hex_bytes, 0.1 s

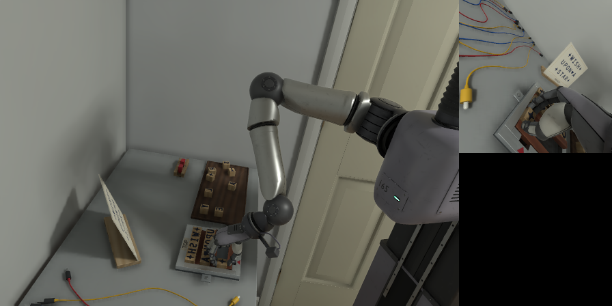R 75 664 656, -5 100 0, -100 -5 7, 21, tips 12 23 104, 20 56 105, 5 56 105, -8 36 47. Base. Camera 1495, 7 48 88, 99 -14 0

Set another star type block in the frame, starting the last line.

8047FE804800800800C6D7FC7CC80680681A80180081A807800800800800800800
